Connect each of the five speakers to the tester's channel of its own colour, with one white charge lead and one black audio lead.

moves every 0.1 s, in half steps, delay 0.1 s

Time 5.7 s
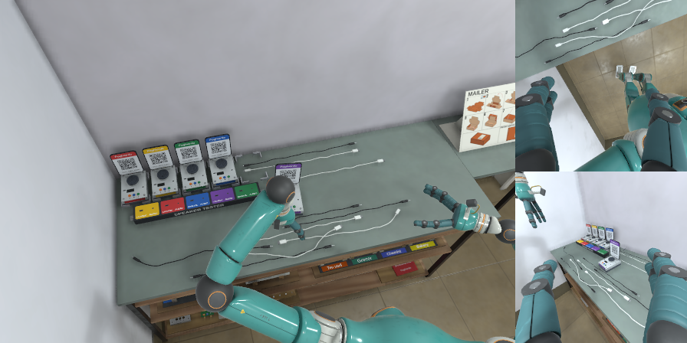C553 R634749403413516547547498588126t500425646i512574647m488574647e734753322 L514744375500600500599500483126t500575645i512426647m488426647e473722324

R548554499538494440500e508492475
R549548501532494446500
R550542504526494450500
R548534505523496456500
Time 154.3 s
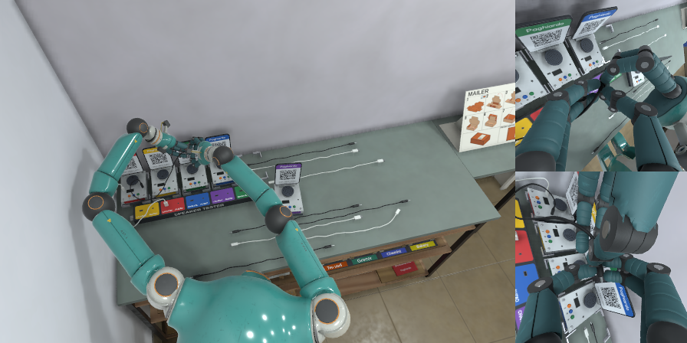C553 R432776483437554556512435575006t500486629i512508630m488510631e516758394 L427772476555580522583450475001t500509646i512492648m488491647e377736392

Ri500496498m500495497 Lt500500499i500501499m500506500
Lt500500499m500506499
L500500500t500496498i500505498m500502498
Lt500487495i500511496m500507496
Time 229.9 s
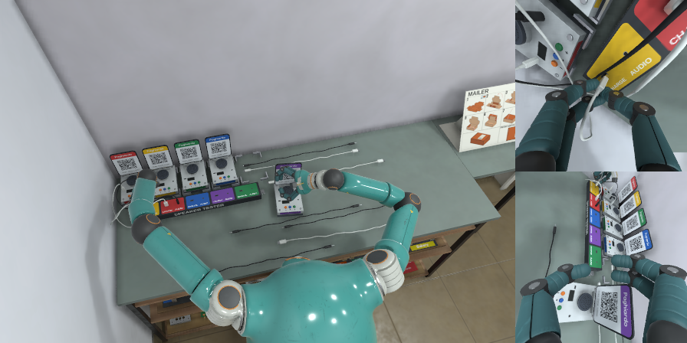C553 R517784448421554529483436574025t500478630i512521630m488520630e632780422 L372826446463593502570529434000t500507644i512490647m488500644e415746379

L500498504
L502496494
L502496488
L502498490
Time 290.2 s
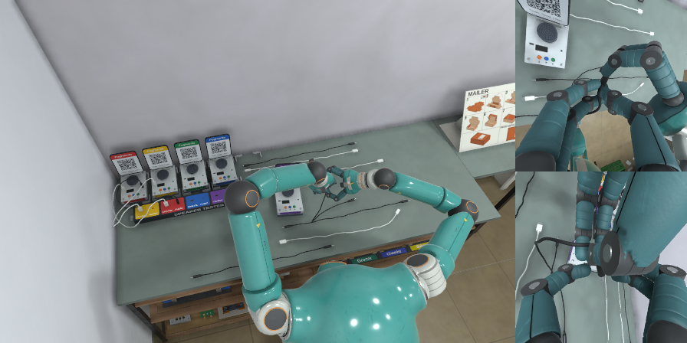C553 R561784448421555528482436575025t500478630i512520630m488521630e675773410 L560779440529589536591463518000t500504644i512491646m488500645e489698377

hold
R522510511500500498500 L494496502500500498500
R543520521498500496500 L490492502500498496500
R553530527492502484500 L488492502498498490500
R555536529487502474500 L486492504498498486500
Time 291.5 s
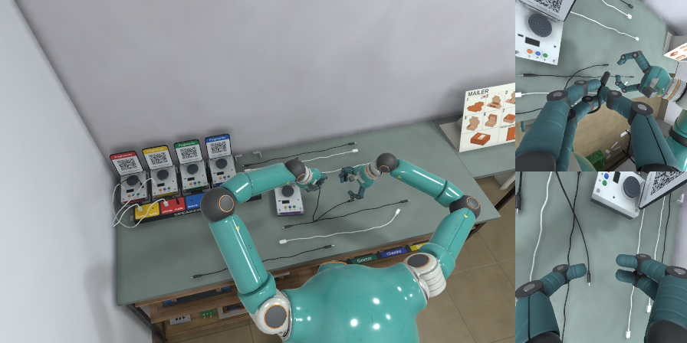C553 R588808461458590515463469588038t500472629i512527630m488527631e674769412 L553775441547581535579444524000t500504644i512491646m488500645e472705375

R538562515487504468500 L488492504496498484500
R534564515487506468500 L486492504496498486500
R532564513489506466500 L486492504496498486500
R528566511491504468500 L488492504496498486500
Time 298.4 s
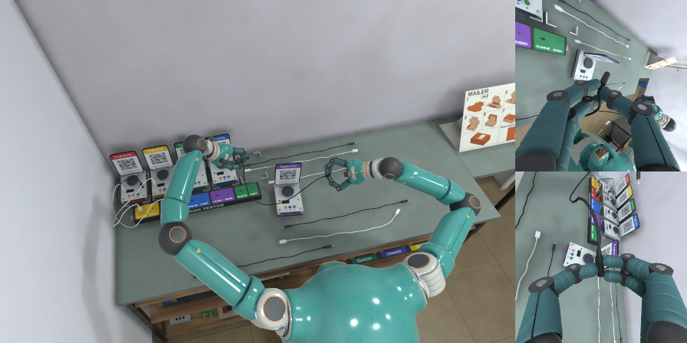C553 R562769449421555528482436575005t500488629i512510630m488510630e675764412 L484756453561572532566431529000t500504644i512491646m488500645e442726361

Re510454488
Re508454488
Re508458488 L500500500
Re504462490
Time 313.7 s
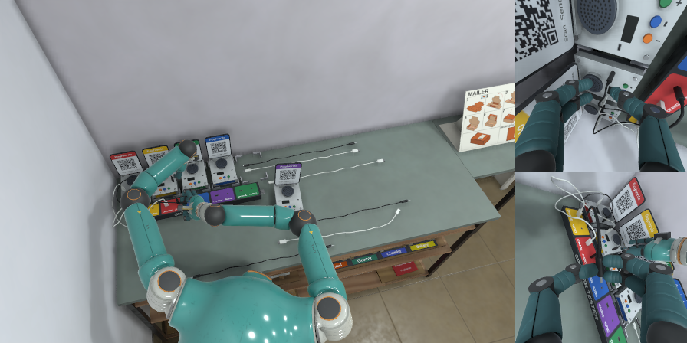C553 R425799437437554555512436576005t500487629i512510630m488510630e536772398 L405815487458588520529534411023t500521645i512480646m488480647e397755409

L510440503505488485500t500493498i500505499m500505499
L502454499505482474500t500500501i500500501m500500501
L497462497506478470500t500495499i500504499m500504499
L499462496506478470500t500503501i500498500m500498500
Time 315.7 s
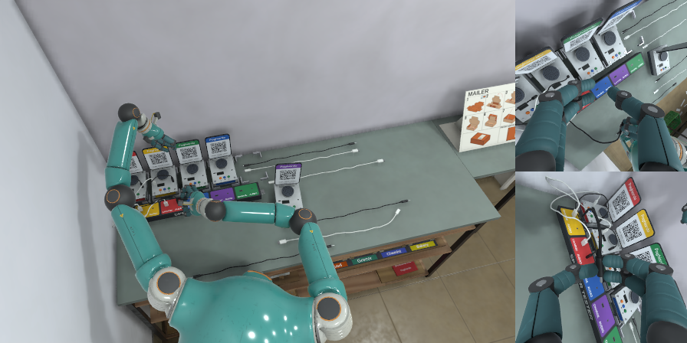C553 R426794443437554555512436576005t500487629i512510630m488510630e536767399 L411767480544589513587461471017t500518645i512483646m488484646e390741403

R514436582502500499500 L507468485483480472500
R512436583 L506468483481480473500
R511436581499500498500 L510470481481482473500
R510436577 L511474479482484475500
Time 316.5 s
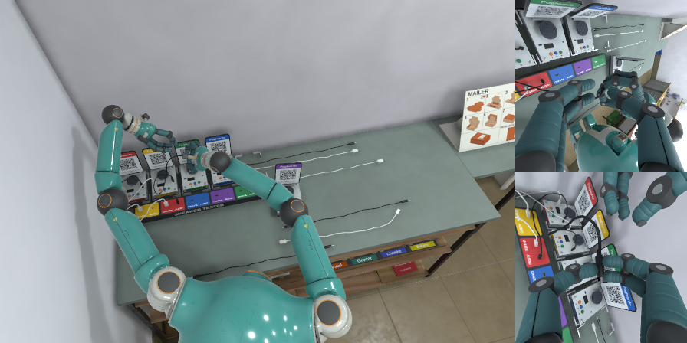C553 R431769473437554555511436576005t500487629i512510630m488510630e527751397 L416757472568573508573432502017t500518645i512483646m488484646e383742399

R501500502
hold
hold
hold
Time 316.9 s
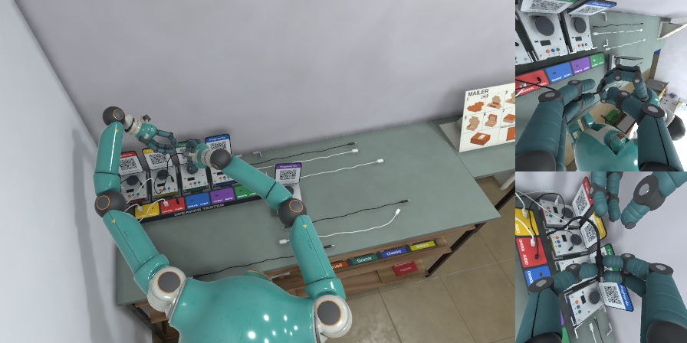C553 R431769474437554556512436576005t500487629i512510630m488510630e526751397 L417757471569572507572431502017t500518645i512483646m488484646e383743398

R500500500
hold
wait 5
L518512504512508508500
L535522508523516517500
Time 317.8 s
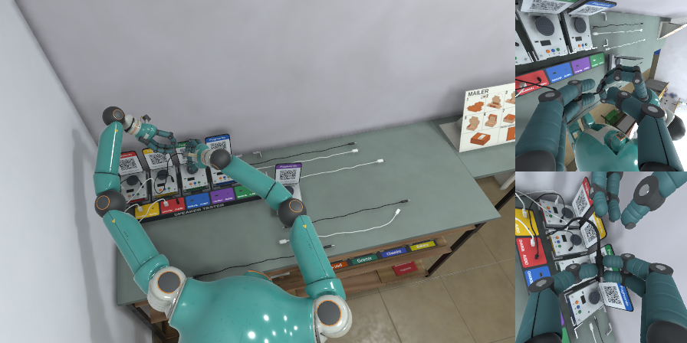C553 R431769474437554556512436576005t500487629i512510630m488510630e526751397 L417757471568573508573431501017t500518645i512483646m488484646e383743398

L532518505527518520500
L521512499525518521500
L514512486521516516500
L509512478515510511500
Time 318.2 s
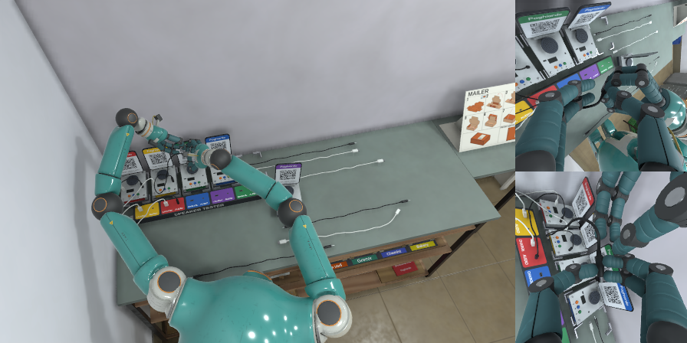C553 R431769474437554556512436576005t500487629i512510630m488510630e526751397 L423761472558580514581445478017t500518645i512483646m488484646e380743396

L509512478508506505500
L510510481
L509508490
L507506497
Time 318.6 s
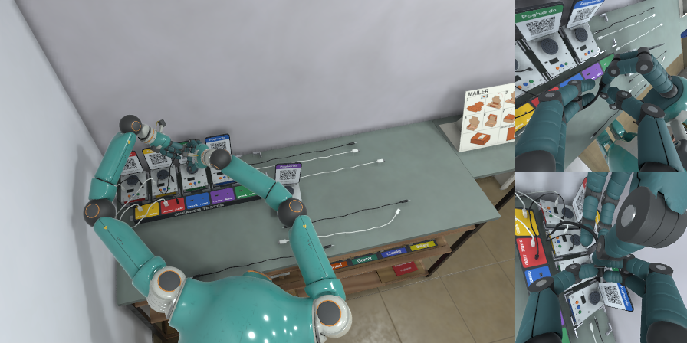C553 R431769474437554556512436576005t500487629i512510630m488510630e526751397 L425764467556581516582449472017t500518645i512483646m488483646e375744391

L504504499
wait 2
Lt500496500i500503500m500503500
Li500504500m500504500
Lt500496500m500504500
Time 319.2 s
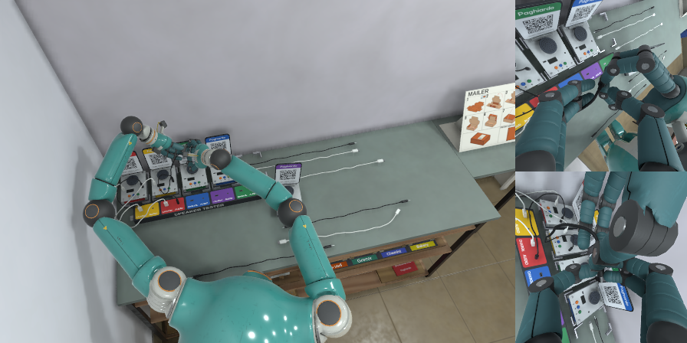C553 R431769474437554556512436576005t500487629i512510630m488510630e526751397 L426764467556581516582449473016t500517645i512484646m488484646e375744391

Lt500496500i500504500m500504500
Lt500496500i500504500m500505500
Lt500496500i500504500
Lt500496500i500504500m500505500
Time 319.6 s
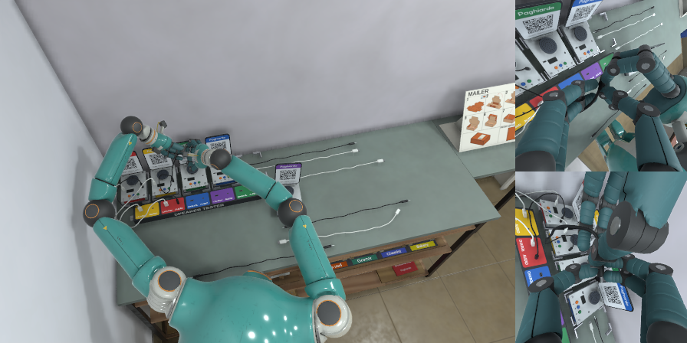C553 R431769474437554556512436576005t500487629i512510630m488510630e526751397 L426764467556581516582449473007t500512645i512488646m488488647e375744391

Lt500496500i500504500m500505500
Lt500496500i500502500m500505500
Lt500496500i500499500m500505500
Lt500501500m500506500
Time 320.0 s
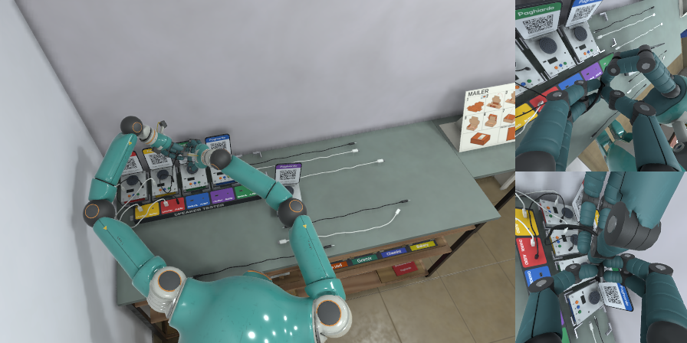C553 R431769474437554556512436576005t500487629i512510630m488510630e526751397 L426764467556581516582449473000t500508646i512491647m488493647e375744391

Lm500506500
Lt500495498i500505498m500503498
Lt500487494i500510496m500507495
Lt500481491i500515494m500511493
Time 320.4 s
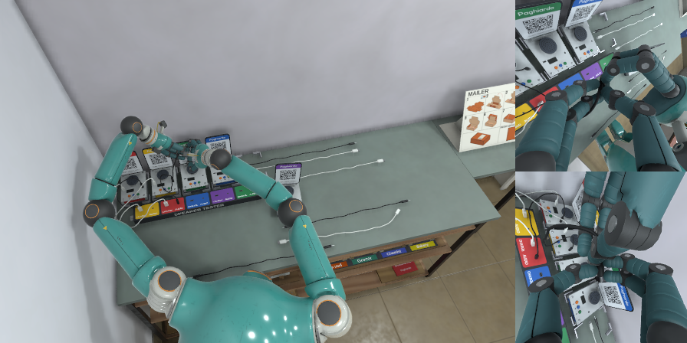C553 R431769474437554556512436576005t500487629i512510630m488510630e526751397 L426764467556581516582449472000t500508645i512490647m488498647e375744391

Lt500482490i500515493m500512493
Lt500482490i500515493
hold
Li500516493m500511494
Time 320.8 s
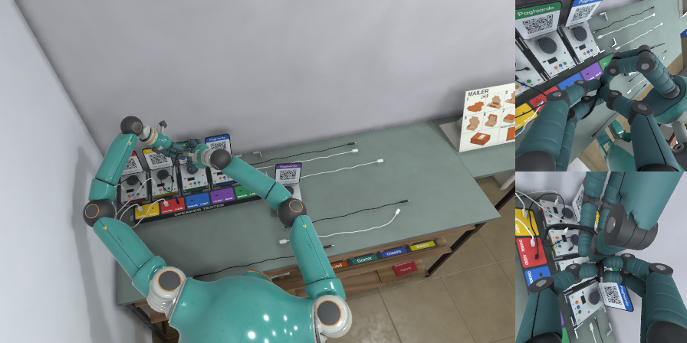C553 R431769474437554556512436576005t500487629i512510630m488510630e526751397 L426764467556581516582449473000t500504644i512491646m488499645e375744391

Lm500512494
Lt500482490
Rt500504498i500497498m500497499
Rt500501499i500499499m500499499
Rt500499500i500501500m500501500
Rt500498500i500502500m500502500
Rt500497500i500504500m500503500
Rt500496500i500505500m500505500
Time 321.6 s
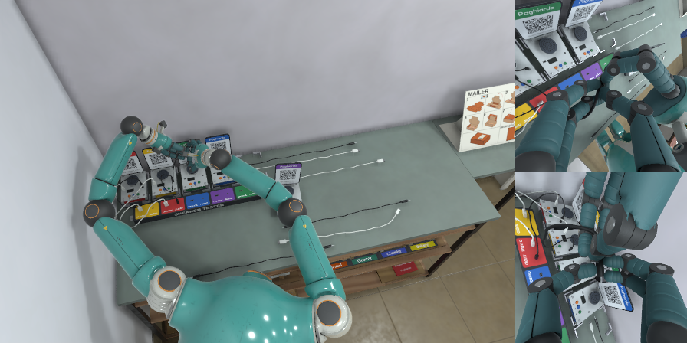C553 R431769474437554556512436576008t500486629i512511630m488511630e526751397 L426764467556581516582449473000t500504644i512491646m488499645e375744391

Rt500492500i500508500m500508500
Ri500507500m500507500
Rt500496500
hold
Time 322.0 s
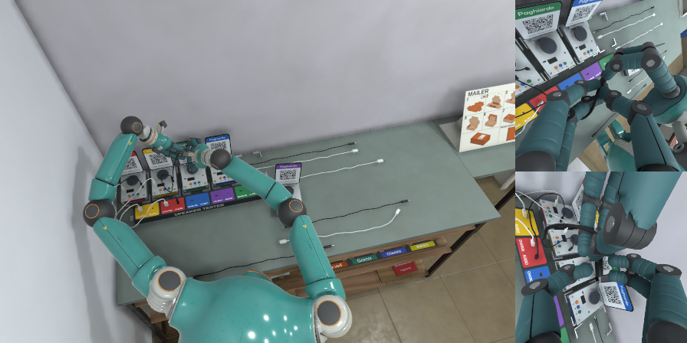C553 R431769474437554556512436576022t500479629i512518630m488518630e526751397 L426764467556581516582449473000t500504644i512491646m488499645e375744391

hold
hold
hold
hold
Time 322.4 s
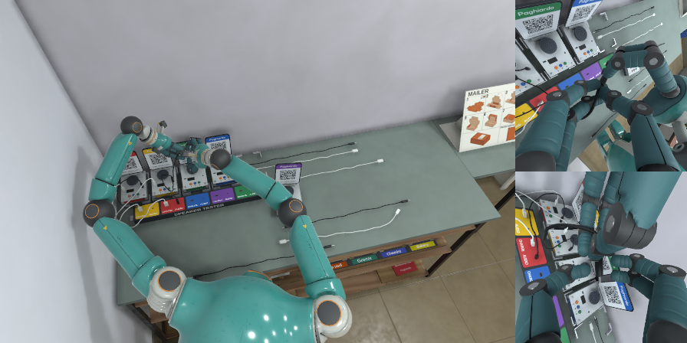C553 R431769474437554556512436576025t500478629i512520630m488520630e526751397 L426764467556581516582449473000t500504644i512491646m488499645e375744391

hold
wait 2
B500499502
B501495506
B502489512
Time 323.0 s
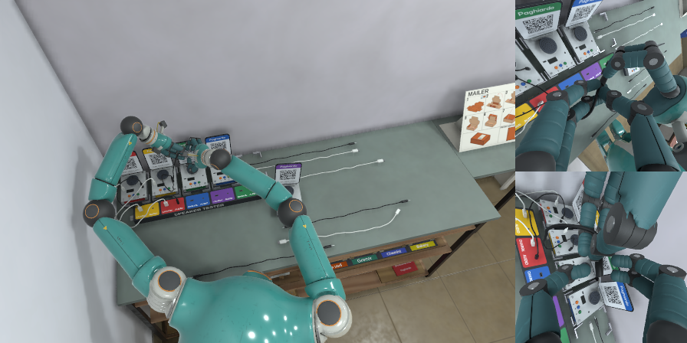C553 R430769473437554556511436576025t500478629i512520630m488520630e526751397 L425764467556581516582449473000t500504644i512491646m488499645e375744390

B503483519
B505478525
B506474529
B506471533
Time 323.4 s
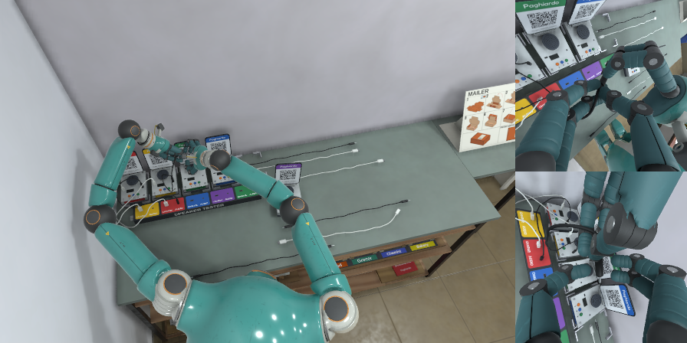C553 R429769470434554552506436576025t500478629i512520630m488520630e529751400 L424764463555581520583449478000t500504644i512491646m488499645e379744383

B507468537
B508466540
B508465541
B508465541
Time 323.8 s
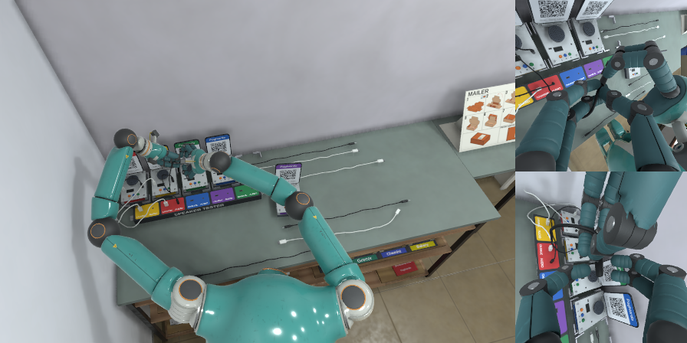C553 R426769464429554545499436576025t500478629i512520630m488520630e533751404 L422764457553581525585449486000t500504644i512491646m488499645e384744373

B508466540
B507468538
B507470535
B506473531
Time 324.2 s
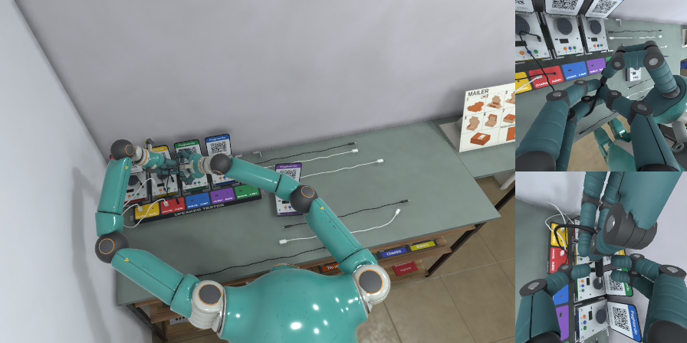C553 R423769457424554536489436576025t500478629i512520630m488520630e536751410 L420764449549581531586449497000t500504644i512491646m488499645e393744361

B505478526
B504483521
B502487515
B501492508
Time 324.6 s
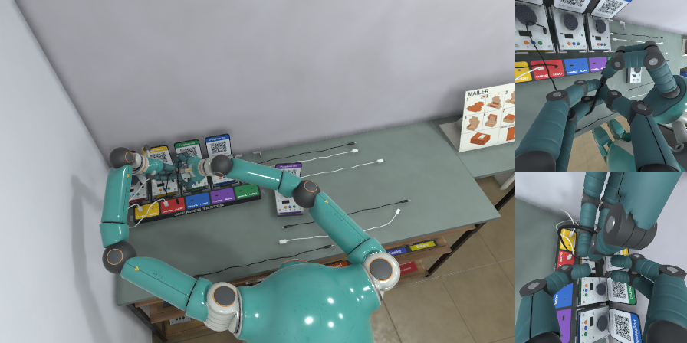C553 R422769452421554529483436575025t500478629i512520630m488520630e538751415 L420764444546581535586449504000t500504644i512491646m488499645e400744354

hold
hold
hold
hold
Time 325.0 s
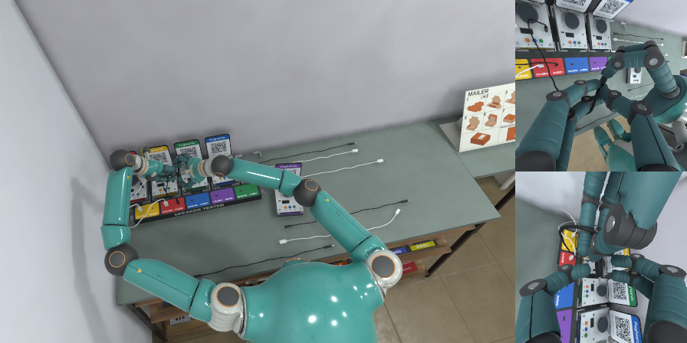C553 R422769451421554528482436574025t500478629i512520630m488520630e539751415 L420764443546581536586449505000t500504644i512491646m488499645e401744353

hold
R520506509 L486518502500502502500
R542512515 L470536505500504508500
R563518520 L466544507499510518500
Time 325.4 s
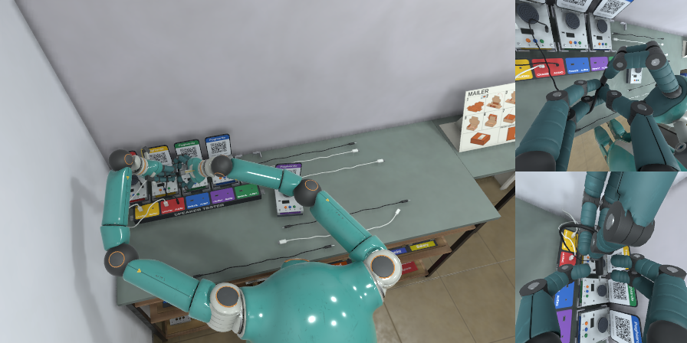C553 R424769451421554528482435574025t500478629i512520630m488520630e541752417 L419766443546582536586450505000t500504644i512491646m488499645e401745353

R578518516 L468540507499516528500
R584518510 L468540505499518532500
R584516506 L470538505499520532500
R584516502 L470540505497520532500
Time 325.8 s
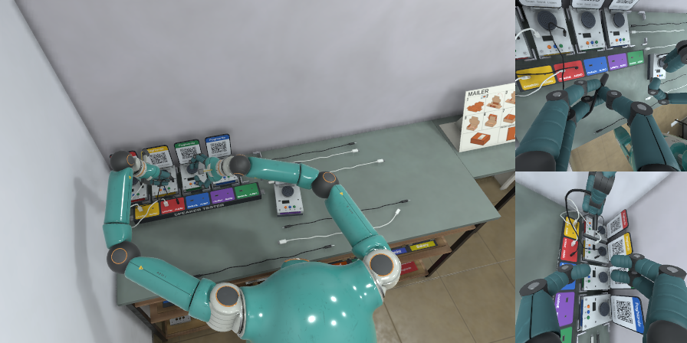C553 R439773455421554528482435574025t500478629i512520630m488520630e558755427 L411775444533589531594466496000t500504644i512491646m488499645e402746356

R584514500 L470540507497522532500
R584512498 L470540505495522532500
R584512496 L470540505493520530500
R584514494 L470540505491522530500
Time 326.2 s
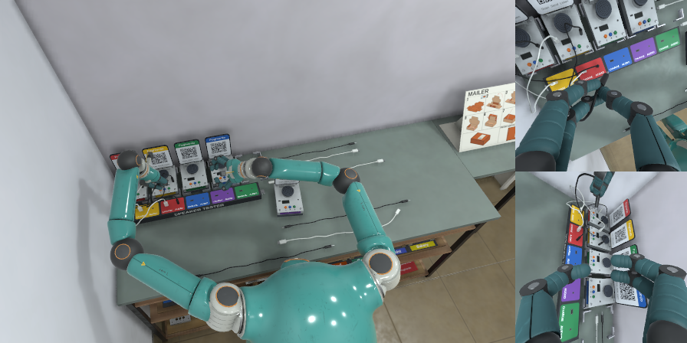C553 R458776455421554528482435574025t500478629i512520630m488520630e577758433 L404784445516596525597489480000t500504644i512491646m488499645e403747359

R584512494 L472540507491522530500
R584510492 L472542507491522530500
R582512490498500500500 L472542505489522528500
R582512490 L472542505487522528500
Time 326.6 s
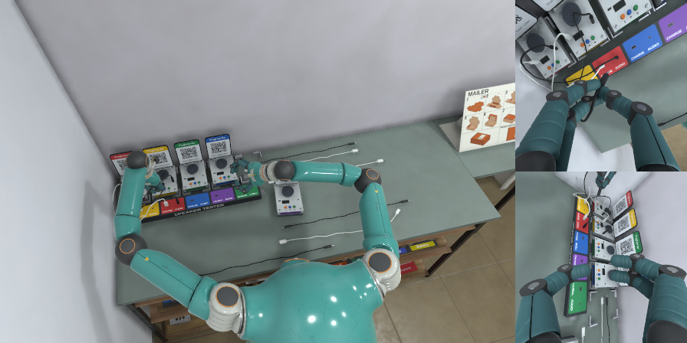C553 R477779453421554528482435574025t500478629i512520630m488520630e597761434 L397794447497598517593509464000t500504644i512491646m488499645e405749364

R584510490 L472542505485522528500
R584510488 L474544505485522528500
R582510486 L476544505485522526500
R582510486500498500500 L476546505483522526500
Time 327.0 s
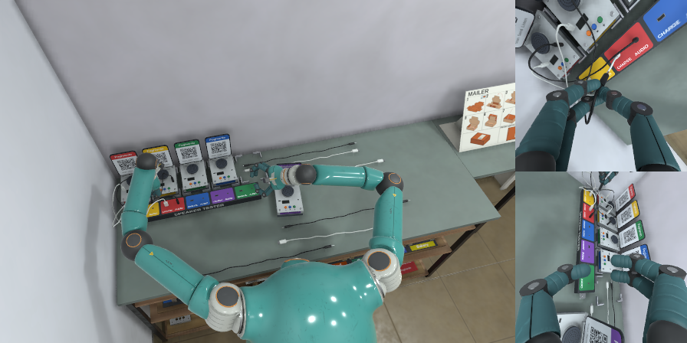C553 R496781451421554528482436575025t500478629i512520630m488520630e615762430 L390803447479597509582522447000t500504644i512491646m488499645e408752368

R580510486 L478546505481520523500
R566508490 L484544504488514518500
R546506493 L488538502494508510500
R522502495 L492524502
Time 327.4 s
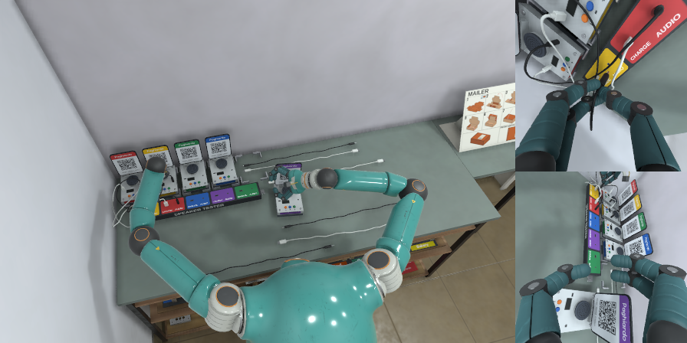C553 R513783448421554528482435574025t500478629i512520630m488520630e633760422 L385813448464593501569528434000t500504644i512491646m488499645e411756373

hold
L500500500500500500500
hold
L502498496
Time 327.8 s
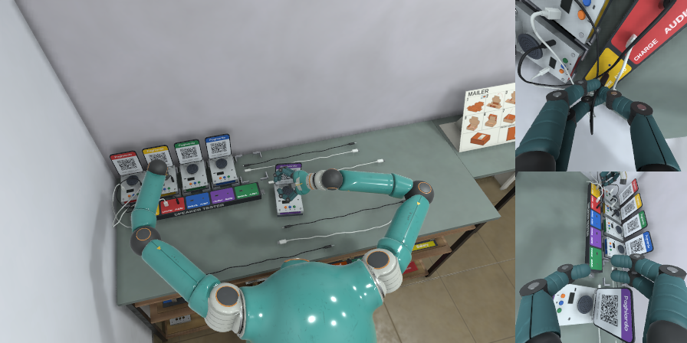C553 R516784447421554528482436574025t500478629i512520630m488520630e635760420 L384816449463593501568528432000t500504644i512491646m488499645e411758374

L504490486506500502500
L507488476510500504500
L505502476
L502522486
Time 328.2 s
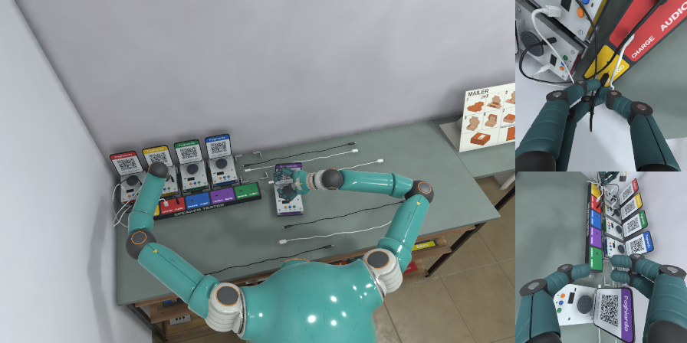C553 R516784447421554528482436574025t500478629i512520630m488520630e635760420 L385815446461592504567532433000t500504644i512491646m488499645e408756369

L502532496
L500530500
R500500500 L500522504
L498512510
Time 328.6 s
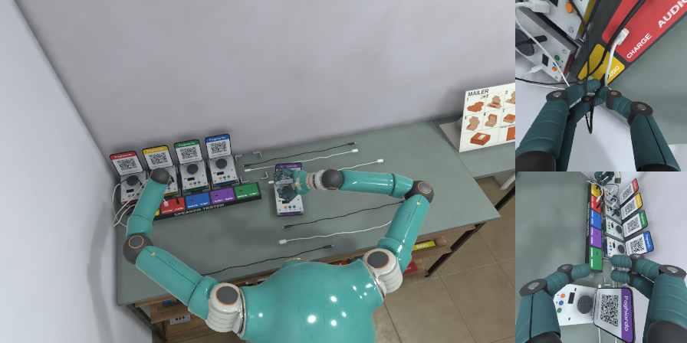C553 R516784447421554528482436574025t500478629i512520630m488520630e635760421 L385820444461592505567532433000t500504644i512491646m488499645e407758367

L497504518
L495500522
L495500524
L493500522
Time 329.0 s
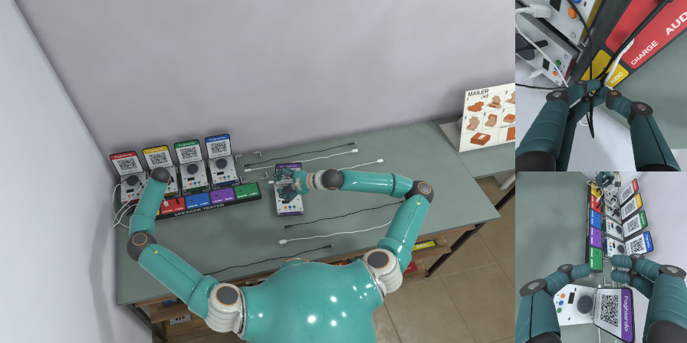C553 R516784447421554528482436574025t500478629i512520630m488520630e635760420 L385822447461592505567532433000t500504644i512491646m488499645e409760371

L496500514
hold
L502498494
L504496488
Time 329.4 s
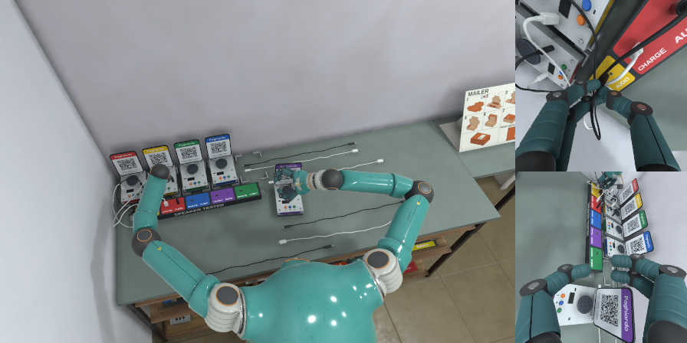C553 R516784447421554528482436574025t500478629i512520630m488520630e635760420 L384822450461592505567532433000t500504644i512491646m488499645e411760374

L502496490
hold
hold
hold
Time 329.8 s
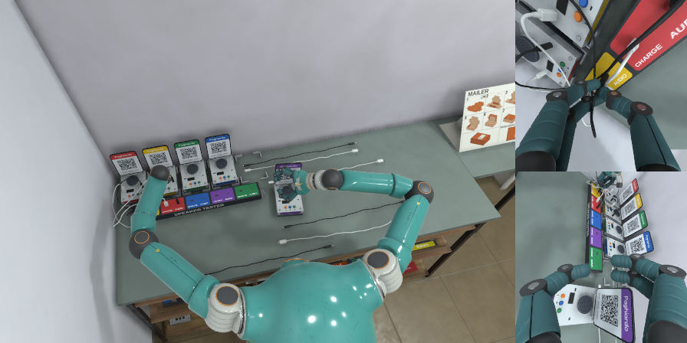C553 R516784447421554528482436574025t500478629i512520630m488520630e635760420 L384821449461592505567532433000t500504644i512491646m488499645e410760372

L498508500
L496512500
L496512500
L498510500
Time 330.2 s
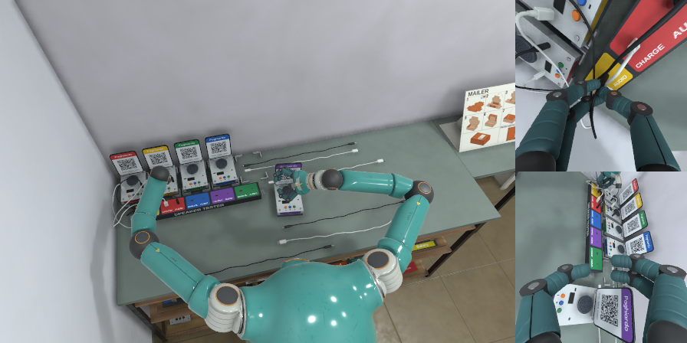C553 R516784447421554528482436574025t500478629i512520630m488520630e635760420 L383823449461592505567532433000t500504644i512491646m488499645e410760372

L500512500
L500514500
L500512500
hold
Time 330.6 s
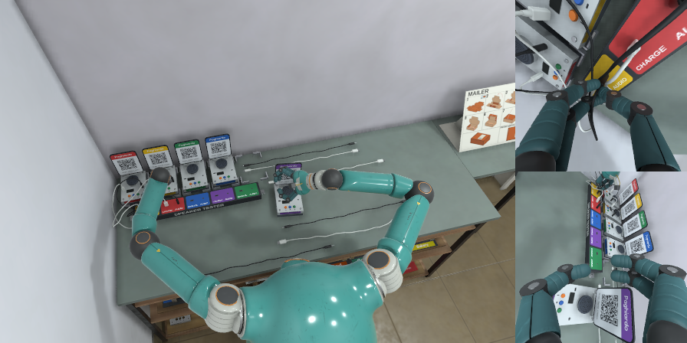C553 R516784447421554528482436574025t500478629i512520630m488520630e635760420 L384825449461592505567532433000t500504644i512491646m488499645e410761372

L498506500
hold
L500504500
L500500500
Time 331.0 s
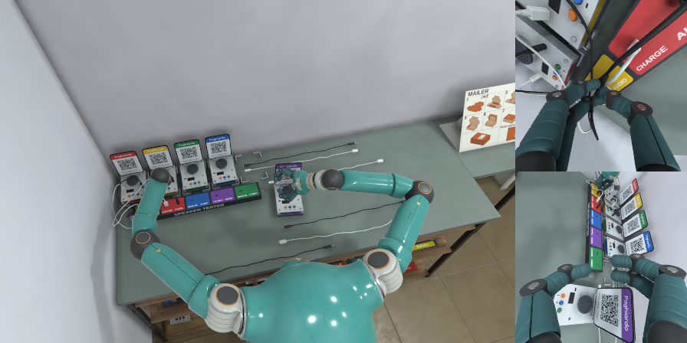C553 R516784447421554528482436574025t500478629i512520630m488520630e635760420 L383825449461592505567532433000t500504644i512491646m488499645e410761372

L500492500
L500486500
L500478502
L500468502
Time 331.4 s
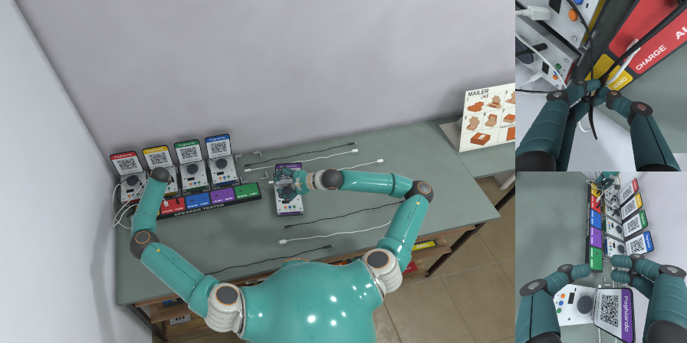C553 R515784447421554528482436574025t500478629i512520630m488520630e635760421 L383824449461592504567532433000t500504644i512491647m488499645e410761372

L502470500
L502484500
L500496500
hold
